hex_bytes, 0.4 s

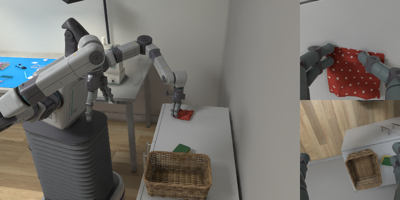R -207 538 875, 0 100 0, 37 0 93, 126, tips 0 -75 146, 12 74 147, -12 74 147. L 139 908 1393, -5 100 -3, 40 5 91, 37, tips 0 21 145, 12 -33 146, -12 -34 146. Camera 926, -1 51 86, 100 3 0

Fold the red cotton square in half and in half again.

800800800800800800000800800800800800800800800800800800800800800800A9180080080080080080080078E804
